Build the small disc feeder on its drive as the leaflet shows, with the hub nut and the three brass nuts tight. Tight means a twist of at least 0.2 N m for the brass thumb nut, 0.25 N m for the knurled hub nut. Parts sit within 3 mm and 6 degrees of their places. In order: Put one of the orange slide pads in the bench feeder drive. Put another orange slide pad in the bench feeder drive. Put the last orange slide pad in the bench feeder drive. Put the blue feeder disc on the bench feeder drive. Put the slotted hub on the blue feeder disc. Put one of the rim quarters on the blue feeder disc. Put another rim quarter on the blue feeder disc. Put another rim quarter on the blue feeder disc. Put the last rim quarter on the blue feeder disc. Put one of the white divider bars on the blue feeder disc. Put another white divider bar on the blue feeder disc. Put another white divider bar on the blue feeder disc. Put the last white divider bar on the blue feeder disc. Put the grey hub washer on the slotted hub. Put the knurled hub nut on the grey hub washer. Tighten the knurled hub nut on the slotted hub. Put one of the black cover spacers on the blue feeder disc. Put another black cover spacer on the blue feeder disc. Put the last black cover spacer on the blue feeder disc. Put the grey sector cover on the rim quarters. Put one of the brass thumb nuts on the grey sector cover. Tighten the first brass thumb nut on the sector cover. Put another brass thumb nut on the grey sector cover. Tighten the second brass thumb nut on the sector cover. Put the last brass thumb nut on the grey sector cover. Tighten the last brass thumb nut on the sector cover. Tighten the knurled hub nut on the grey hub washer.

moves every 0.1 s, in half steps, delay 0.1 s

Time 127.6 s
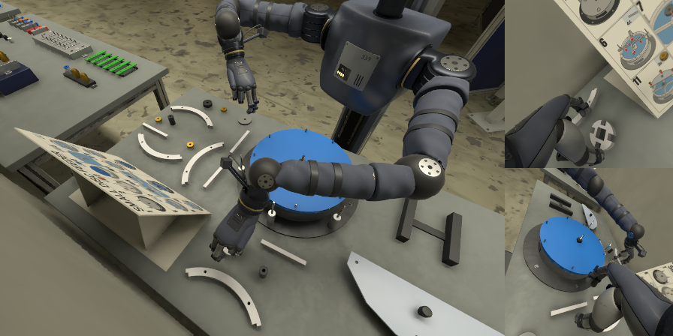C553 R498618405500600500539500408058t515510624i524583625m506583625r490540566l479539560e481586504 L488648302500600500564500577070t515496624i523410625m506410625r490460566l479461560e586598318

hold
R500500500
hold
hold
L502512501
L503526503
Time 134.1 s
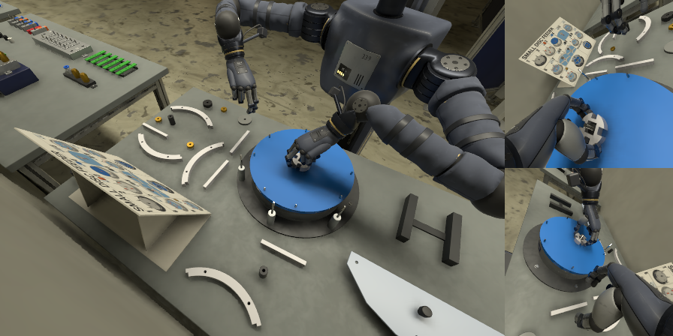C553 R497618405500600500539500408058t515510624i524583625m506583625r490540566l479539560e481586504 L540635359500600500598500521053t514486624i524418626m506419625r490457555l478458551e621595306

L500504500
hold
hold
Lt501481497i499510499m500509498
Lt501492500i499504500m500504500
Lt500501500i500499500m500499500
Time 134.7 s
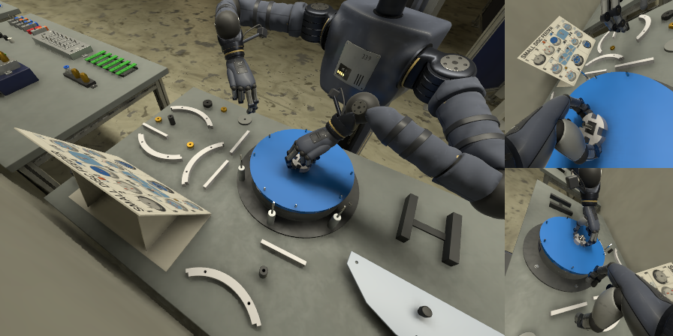C553 R497618405500600500539500408058t515510624i524583625m506583625r490540566l479539560e481586504 L540636359500600500598500521054t514487624i524417626m506418626r490457555l478458551e621595306

Lt500502500i500498500m500498500
Lt500502500i500497500m500497500
Lt500503500i500496500m500496500
Lt500508500i500493500m500493500r500502504l500501503
Li500496500m500495500
Lt501504500r500502507l501502506
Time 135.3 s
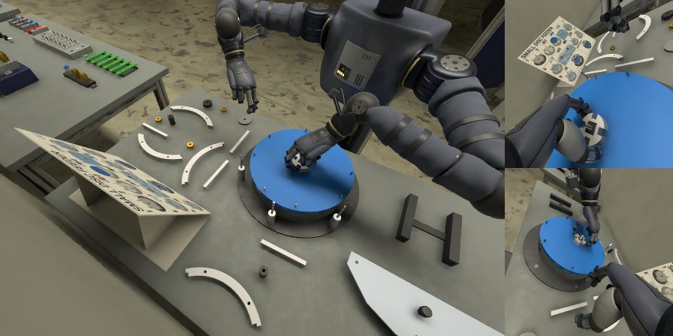C553 R497618405500600500539500408058t515510624i524583625m506583625r490540566l479539560e481586504 L540636359500600500598500521068t514494624i524410626m506411626r490458558l478459552e621595306

L500492500t501492500i500505500m500507500r500501508l501502507
L499466497500498500500t501488500i500511500m500512500r500501506
L492442487500494500500t500489500i500511500m500512500
L475436464500486500500t500490500i500511500m500512500
L458446439500482500500t500491500m500506500
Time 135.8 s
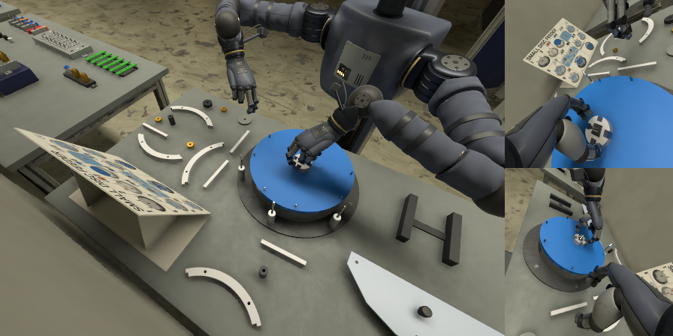C553 R498618405500600500539500408058t515510624i524583625m506583625r490540566l479539560e481586504 L538626355500600500596500526045t515483625i524423626m506424626r490460566l478461560e620590306

L447466422500480500500t500498500i500506500m500505500e492480499
L442484412500478500500t500497500i500504500e487488502
L440494409500478500500t500498499i500503499m500503499e482498502
Re501494503 L440498411500478500500t500499500i500501500m500501500e478500503
L440500411497478501500t500498500i500502500m500502500e468500506
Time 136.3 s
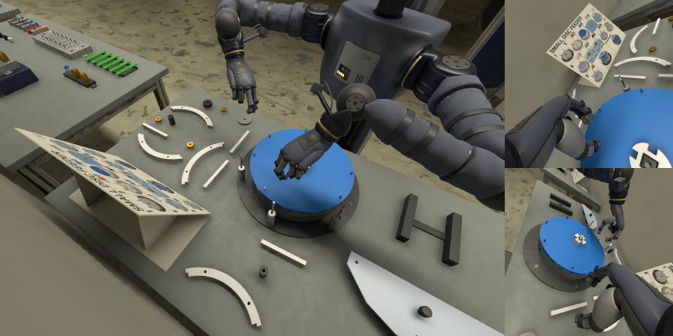C553 R498618405500600500539500408058t515510624i524583625m506583625r490540566l479539560e481585504 L523621332501600501589499545033t515477624i524430625m506430625r490460566l478461560e616588306

L440502411497478501500t500494499i499504499m500503499r500500498l500499498e468502506
L440502411499478502500t500499500i499500500m500499500r500500499l501500500e466500507
L440502411499480502500i500498500r500500501e456494510
L440502411497480501500r500500501l500500501
L440504411497478501500
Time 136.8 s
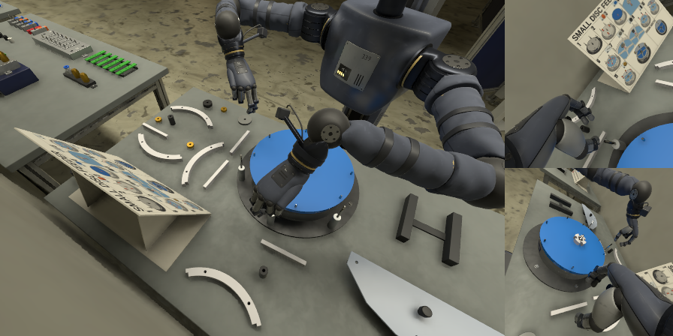C553 R498618405500600500539500408058t515510624i524583625m506583625r490540566l479539560e481585504 L507621307500600501579499561031t515476624i523430625m506430625r490460566l479461560e605587308

L439510413497478501500
L442520416497478501500
L445538420497478501500
L451558428497478501500
L460578444497478501500
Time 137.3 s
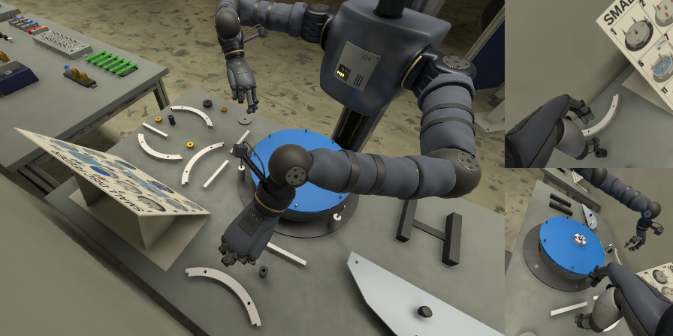C553 R497618405500600500539500408058t515510624i524583625m506583625r490540566l479539560e481585504 L492629285500600501565499576032t515476624i524429625m506429625r490460566l478461560e587589316

L471588460497480501500e451528532
L484580478497484501500
L493560489497488501500
L499540497499492502500
L500524500500496500500
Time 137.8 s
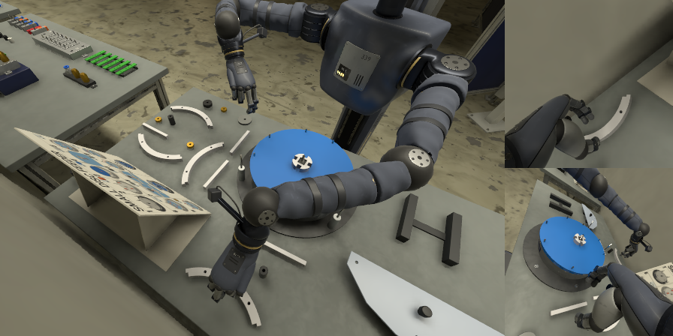C553 R497618405500600500539500408058t515510624i524583625m506583625r490540566l479539560e481585504 L488646279500600500554500584032t515476624i524429625m506429625r490460566l478461560e579596322

L500510500
hold
L500502500
hold
L500500500
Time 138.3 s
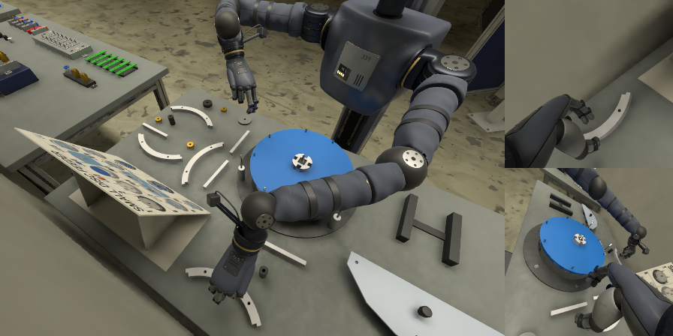C553 R497618405500600500539500408058t515510624i524583625m506583625r490540566l479539560e481585504 L488648279500600500553500585032t515476624i524429625m506429625r490460566l478461560e579596322

hold
L500502500499498502500
L501514503
L501526503
L500532500
L500530500
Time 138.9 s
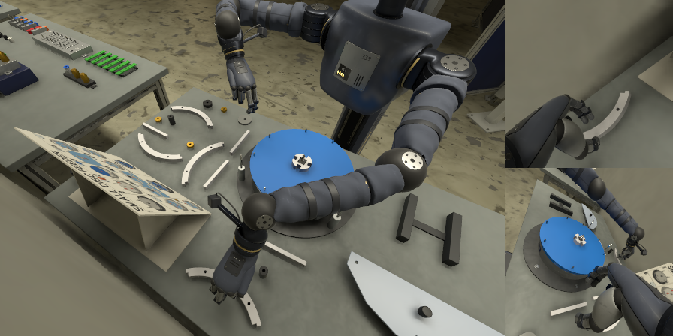C553 R497618405500600500539500408058t515510624i524583625m506583625r490540566l479539560e481585504 L488653279500600500553500585032t515476624i524429625m506429625r490460566l478461560e579599322

L502524501
L500516500t500494500i500505500m500506500
L500508500t500488500i500511500m500512500
Lt500489500i500511500m500512500
Lt500497499i500501500m500502499
